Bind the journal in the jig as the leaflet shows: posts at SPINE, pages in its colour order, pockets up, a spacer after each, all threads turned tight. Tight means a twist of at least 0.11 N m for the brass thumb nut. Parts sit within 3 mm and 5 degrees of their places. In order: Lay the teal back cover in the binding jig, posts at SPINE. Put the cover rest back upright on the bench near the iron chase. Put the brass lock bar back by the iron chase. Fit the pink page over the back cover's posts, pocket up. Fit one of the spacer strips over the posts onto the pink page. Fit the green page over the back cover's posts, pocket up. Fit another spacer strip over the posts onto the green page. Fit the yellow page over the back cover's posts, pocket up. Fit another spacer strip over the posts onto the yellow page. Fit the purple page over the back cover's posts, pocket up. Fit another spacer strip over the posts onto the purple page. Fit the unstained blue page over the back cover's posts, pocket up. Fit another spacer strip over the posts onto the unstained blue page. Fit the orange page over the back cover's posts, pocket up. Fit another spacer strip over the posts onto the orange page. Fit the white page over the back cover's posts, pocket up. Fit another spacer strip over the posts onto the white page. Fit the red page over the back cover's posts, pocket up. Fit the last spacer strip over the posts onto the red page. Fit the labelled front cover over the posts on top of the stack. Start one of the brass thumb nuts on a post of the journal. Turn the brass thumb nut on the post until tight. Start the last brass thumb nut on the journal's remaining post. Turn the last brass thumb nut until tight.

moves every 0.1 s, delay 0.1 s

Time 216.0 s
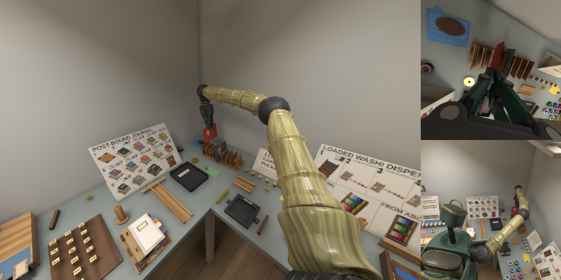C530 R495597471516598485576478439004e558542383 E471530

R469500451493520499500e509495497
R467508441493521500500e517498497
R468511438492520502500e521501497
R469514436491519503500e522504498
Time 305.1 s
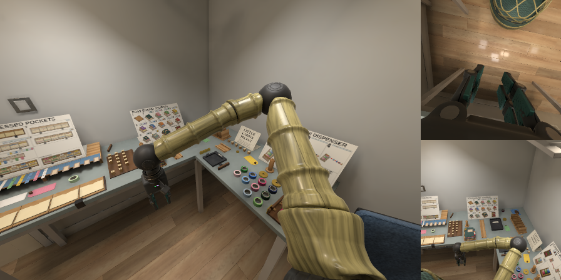C530 R452628352502600509416507446040e560531379 E471530

R540504552511490496500e542503494
R541503552510490495500e542505493
R541502553508489495500e543507492
R541501552507489495500e543510491
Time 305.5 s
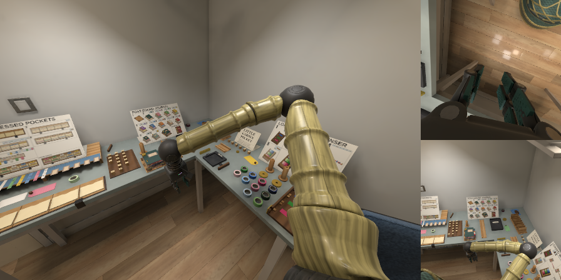C530 R469630375506597522427519435040e579534376 E471530

R541499552506490495500e543510489
R541499552504490495500e542511488
R541498551502490496500e540513487
R542497551501490496500e538514487
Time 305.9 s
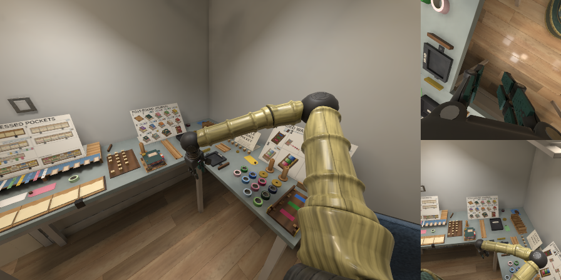C530 R487629397507596527439526425040e598539371 E471530

R542497551501490496500e535514487
R542497551500491497500e531514487
R542497551498491497500e528514488
R542496550497490497500e523514490
